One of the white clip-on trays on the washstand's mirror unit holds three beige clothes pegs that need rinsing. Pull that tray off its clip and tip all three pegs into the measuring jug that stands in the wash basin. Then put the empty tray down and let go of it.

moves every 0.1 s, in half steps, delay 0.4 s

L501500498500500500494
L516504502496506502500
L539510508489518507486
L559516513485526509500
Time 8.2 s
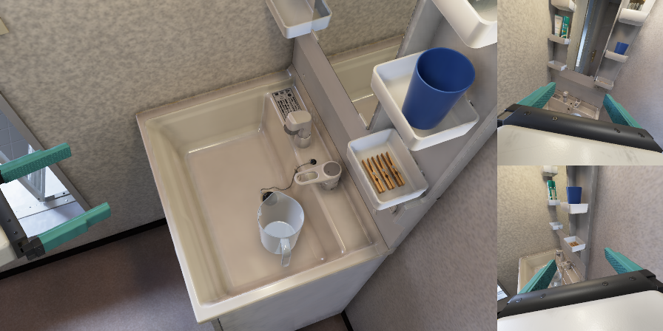C563 R557657264516528595597476491110e467627162 L441651322576524560562499422110e414618198

L569520516484528510492
R500500497 L576520514484528510500
L580520515484528510490
L586522514486528512500
L593522514489528511490
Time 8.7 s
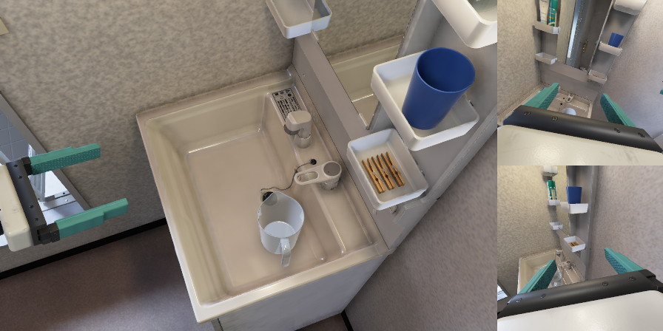C563 R557657264516528595597476491110e467627162 L451654324582533546550495414088e412615206

L594522513491524511500
L593524512491522511489
L594522510494518511500
L595522509497514510490
R500498497 L595522506498510509500
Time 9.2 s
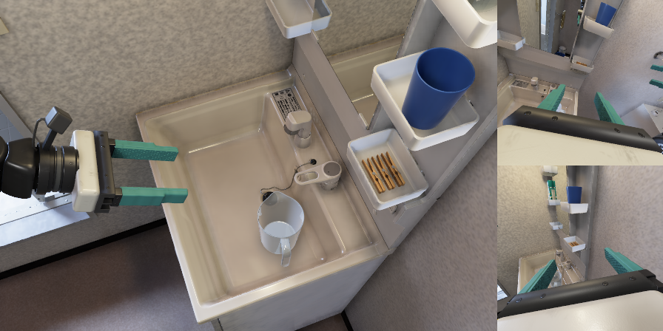C563 R557657264516528595597476491110e467627162 L476660328586547517526487404068e413608229

L595522506501508508490
L594522503504504508500
L594520500507500508500
L594520497508496509500
L593522494509492507500
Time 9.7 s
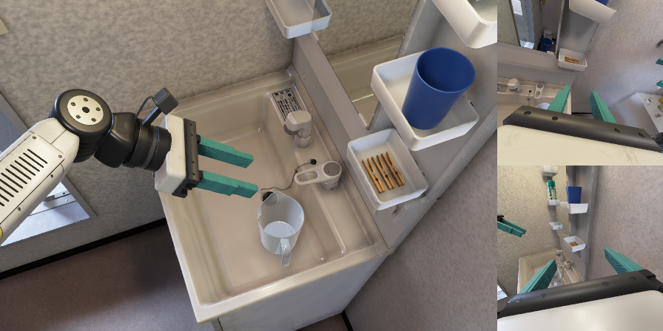C563 R557657264516529595597476491110e467627162 L503667331582557502513484402038e418606248

L593522492512490507500
L591524490512486507497
L589524491515482507500
L583524491515480507500
L571522494515480504500
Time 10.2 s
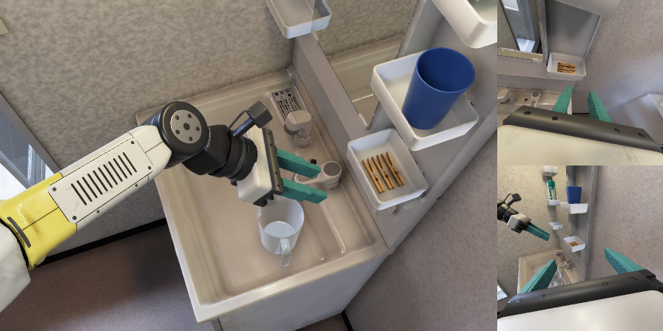C563 R557657264516529595597476491110e467627162 L530674330577564507515492402037e425606258

L553520501513482503500
L530512503509488502500
hold
L497498500
hold
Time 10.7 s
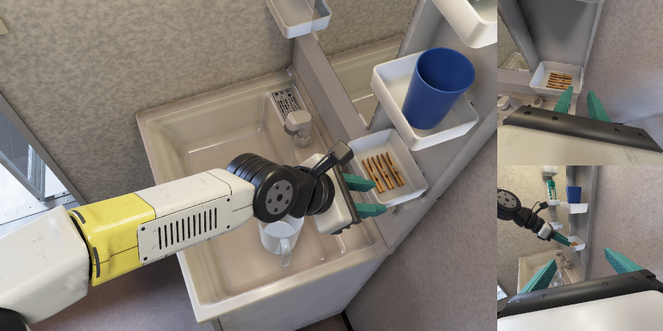C563 R557657264516529595597476491110e467627162 L553681328570566526531505405034e434607264

hold
L498498499
L502502501
L515516507500498500500
L529528512
L536532513
L533534516501498498500
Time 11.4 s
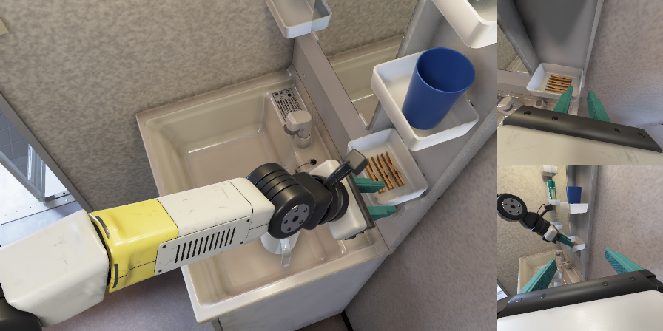C563 R557657264516529595597476491110e467627162 L555682329569566531534508406034e438607265

L530528513e543510513
L521520509e535508507
L510510503
hold
hold
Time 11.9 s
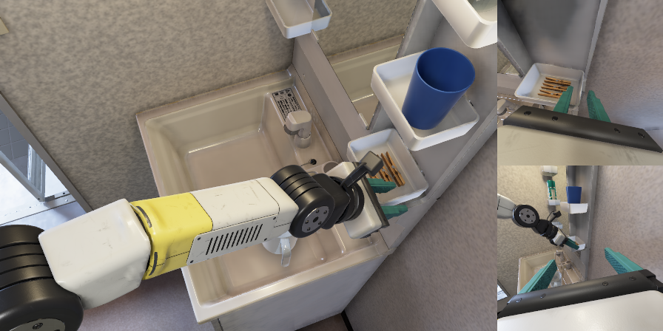C563 R557657264516529595597476491110e467627162 L563690333568566532536508407034e447609270

L497498498500500500466
hold
hold
hold
hold
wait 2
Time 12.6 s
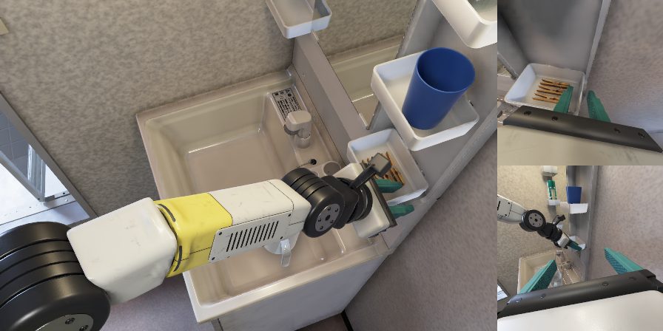C563 R557657264516528595597476491110e467627162 L566693334568566532536508407034e451610271

hold
hold
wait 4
L496496499
hold
hold
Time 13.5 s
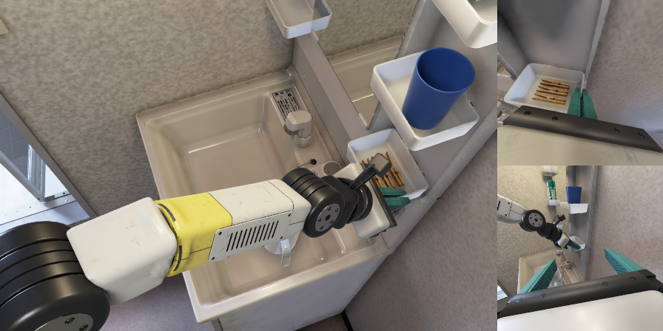C563 R557657264516529595597476491110e467627162 L566693334569566532536508407003e451610271

L496488499
L496480499
L496470499
L495472496
L497480498
L497480498
L483478492
L464482484
L446490478
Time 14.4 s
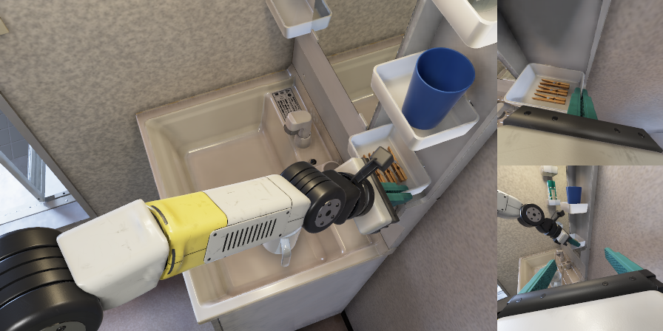C563 R557657264516528595597476491110e467627162 L566688334568566532536508407003e450610270

L437502473
L434512471497500500500
L431520474493498499500
L435536479483494499500
L441552487471492498500
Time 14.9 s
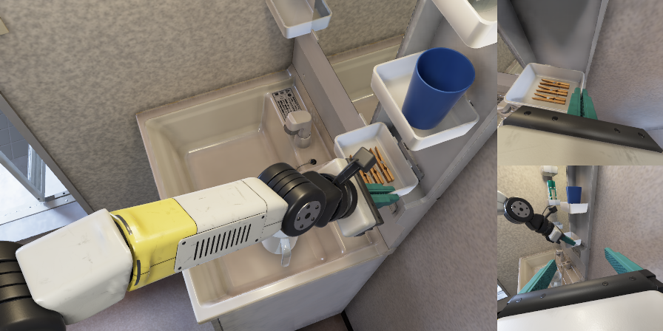C563 R557657264515528595597476491110e467627162 L557684331569565532536508407003e443608265

L450562496466492498500
L457566499467490497500
L463570502467490497500
L468572505467490497500
L473574509467490497500
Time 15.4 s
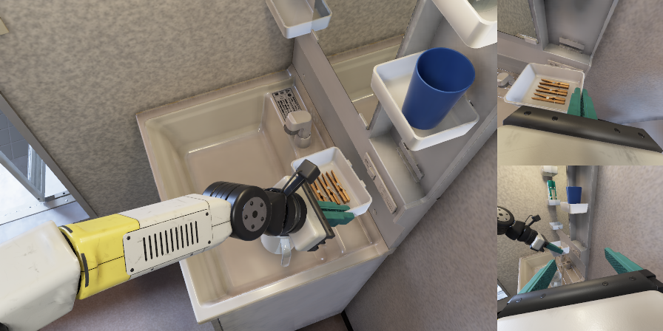C563 R557657264516528595597476491110e467627162 L540694326568569524541492409003e432606261

L475576509468490498500
L481576508468490498500
L484576508468490495500
L488576509468490495500
L492574507470490497500
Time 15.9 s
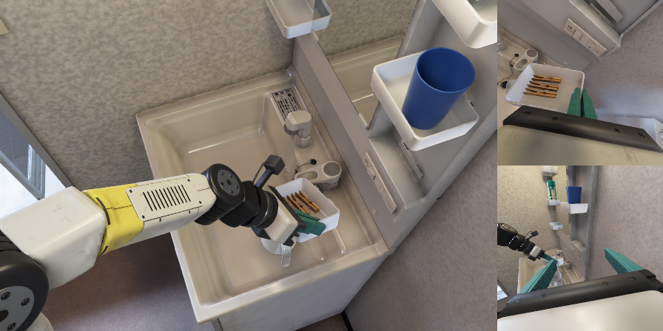C563 R557657264516528595597476491110e467627162 L531715328568573507548463421003e436609273

L495560503476492499500
L496544502483494499500
L498522499490496500500
hold
hold
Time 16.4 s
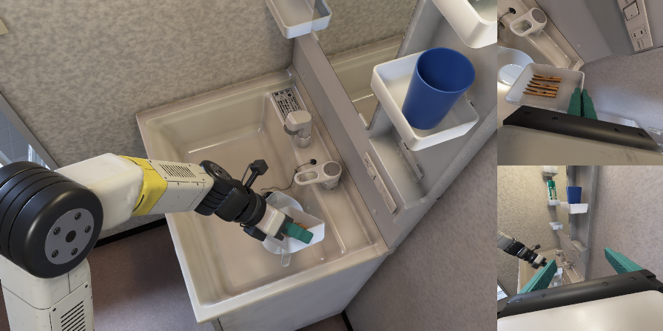C563 R557657264516528595597476491110e467627162 L528736330571570492553440441003e443618293

hold
hold
hold
L501500498
hold
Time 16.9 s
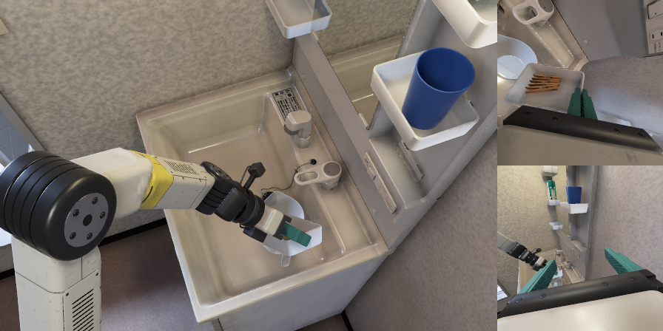C563 R557657264516529595597476491110e467627162 L528740330571570489555436446003e445622299

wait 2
L503500515487492497500
L507504533474484495500
L505506542468482492500
L502506542469482491500
L498506542469484491500
L495508542467486490500
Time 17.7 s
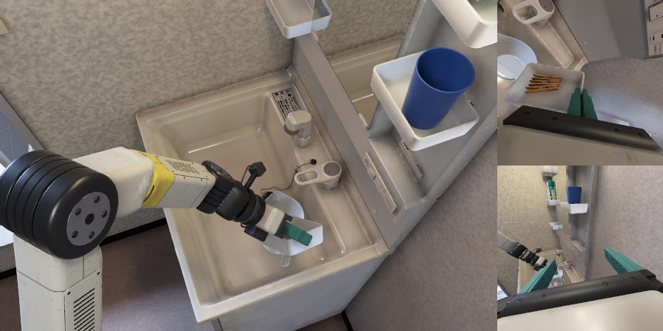C563 R557657264516528595597476491110e467627162 L529741332572569488556433450003e445623300

L492508542467486490500
L488508544469488488500
L485506542467492487500
L485504539468494485500
L484498536471494485500
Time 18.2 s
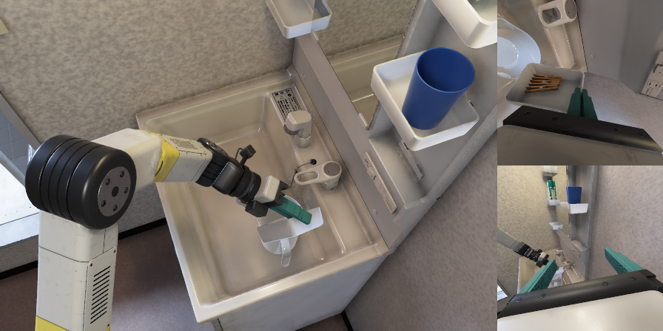C563 R557657264516528595597476491110e467627162 L529743344579558479555418483003e447634312

L484496530473494486500
L485496529476494486500
L485498529476494486500
L483500528477494487500
L486500522480496487500
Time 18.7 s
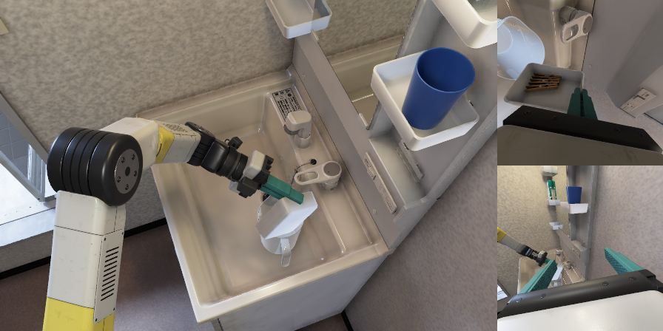C563 R557657264516528595597476491110e467627162 L526745356587540470546412514003e444649325

L491500511489498491500
hold
hold
hold
hold
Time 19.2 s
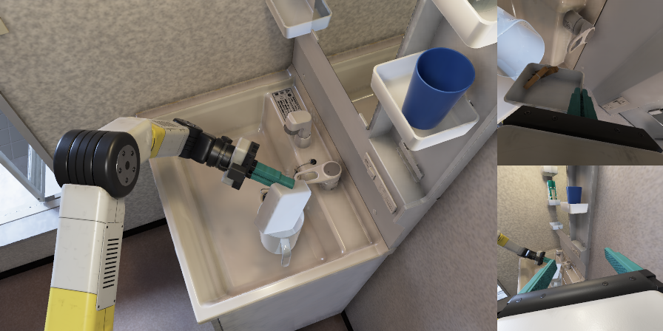C563 R557657264516528595597476491110e467627162 L522745364592522468534413536003e440662333

hold
hold
L498496499500500503500
L495488506510498513500
L493482515521496522500
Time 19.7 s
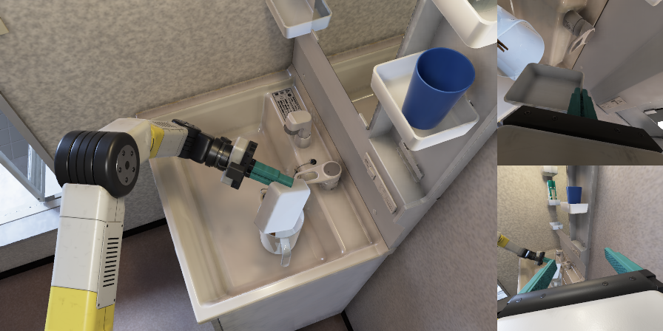C563 R557657264516528595597476491110e467627162 L521745364592521468532413537003e439663333

L488482521525496527500
L483488525526496528500
L481496528526498528500
L480504532525498527500
L478510534525498527500
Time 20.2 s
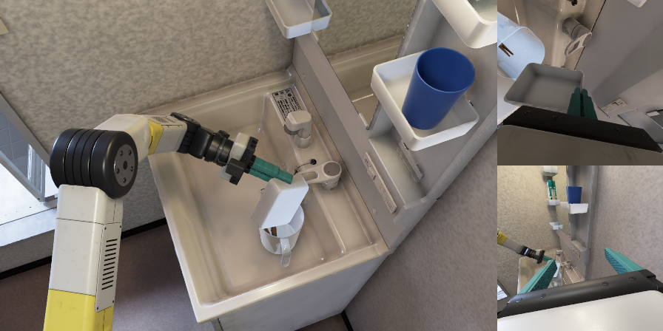C563 R557657264516529595597476491110e467627162 L521743366591531471539413531003e440656330

L477514533526498528500
L477518533526498528500
L477522533527498527500
L477528533527500527500
L477530533527500527500
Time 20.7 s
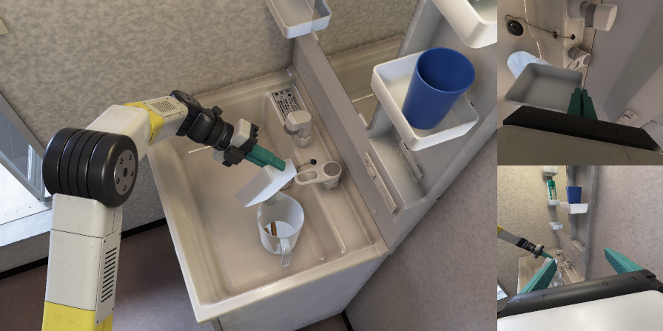C563 R557657264516529595597476491110e467627162 L515743375579559485561421511003e445644322

L477530533527500527500
L475532531527500527500
L477536530526500525500
L477538530527502527500
L477540530527502527500
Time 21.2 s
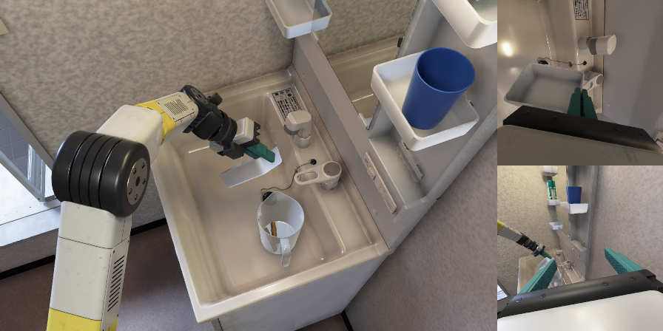C563 R557657264516529595597476491110e467627162 L509750385562579503579439493003e451640317

L478544528529504525500
L475548529530504523500
L477550530528504522500
L478556528530504521500
L479562527532506520500
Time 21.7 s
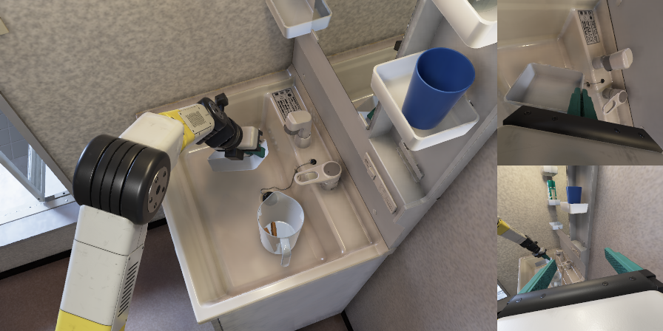C563 R557657264516529595597476491110e467627162 L503761394541588524591463478003e458640316

L479566524534506519500e423566562
L480568525533506516500e429584561
L486576522535508510500e437602560
L488582519533508506500e448616553
L493580512527506501500e461614543
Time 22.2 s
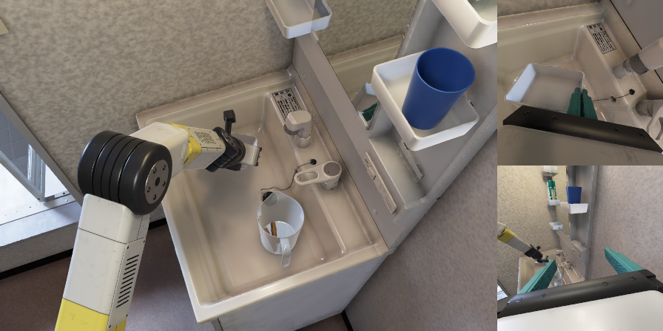C563 R557657264516528595597476491110e467627162 L497776403524584548594492467003e453649324

L495576506521504499500e475604531
L497566500512504497500e490584520
L500556497e499562512
L498538499e499542507
L500522497
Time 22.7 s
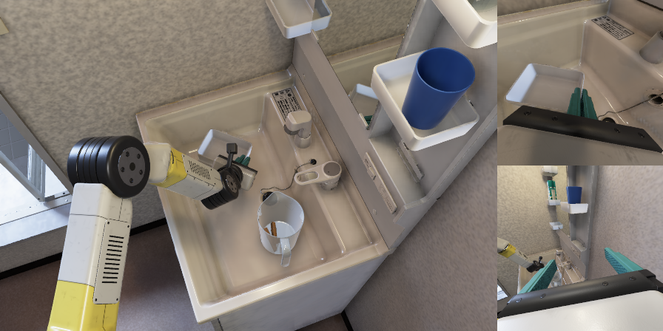C563 R557657264515529595597476491110e467627162 L493798409520569570592512462003e440676338

L500510497
hold
hold
L500498497500500500524
hold
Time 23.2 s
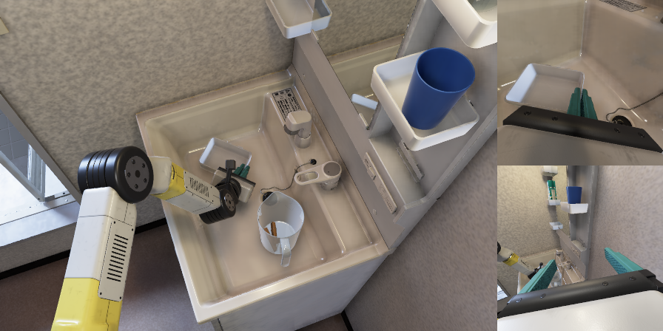C563 R557657264516528595597476491110e467627162 L492811409522565573591513461003e438690341

hold
hold
hold
hold
L498496499
L498476496
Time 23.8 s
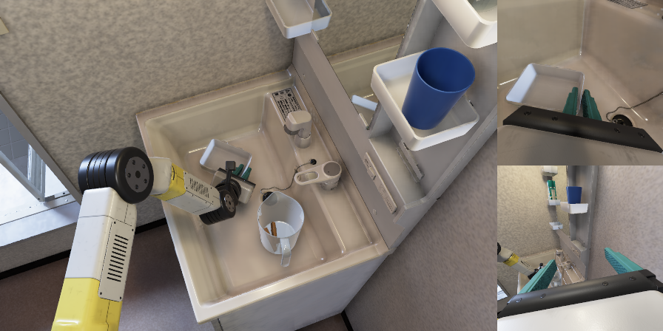C563 R557657264516529595597476491110e467627162 L492812409523565573591513461024e438691341

L497452490
L497432485
L495418481
L494412478
L493410477e499414472
L493410474e500414467
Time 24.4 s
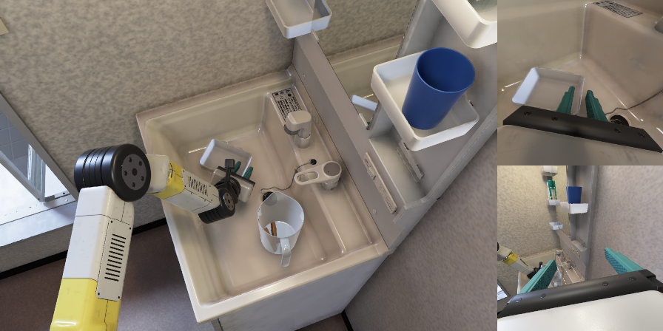C563 R557657264516529595597476491110e467627162 L492807408522565573591513461027e437686341

L494412472
L493424477
L495438481
L497464488
hold
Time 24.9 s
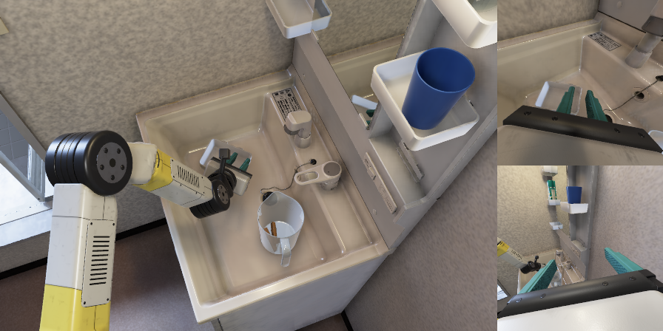C563 R557657264516529595597476491110e467627162 L490783402523565573591513461027e434663334

hold
hold
hold
hold
hold
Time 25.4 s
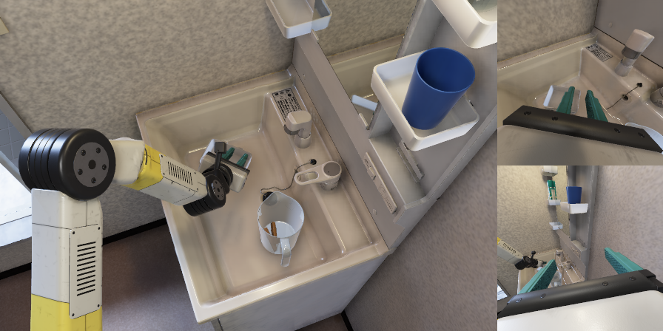C563 R557657264516529595597476491110e467627162 L489770398522565573591513461027e433651327

hold
hold
hold
hold
hold
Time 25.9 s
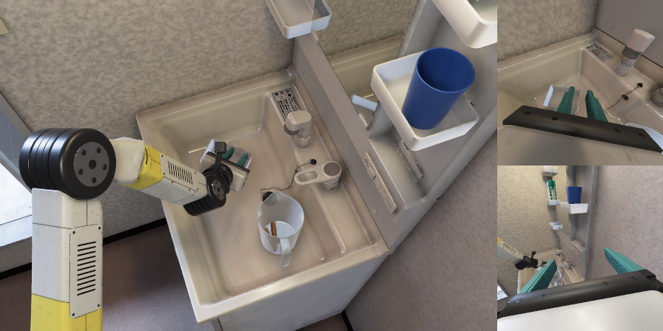C563 R557657264516529595597476491110e467627162 L489770398522565573591513461027e433651327

hold
hold
hold
hold
hold
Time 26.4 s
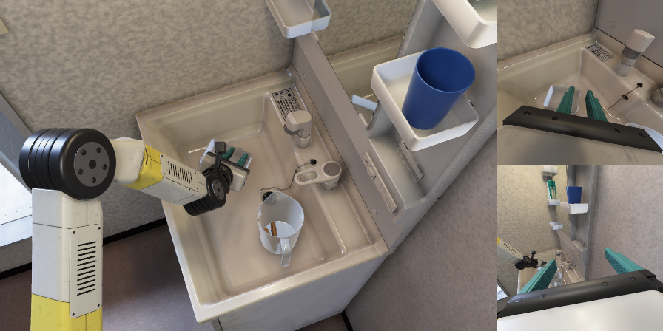C563 R557657264516529595597476491110e467627162 L489770398522565573591513461027e433651327

done
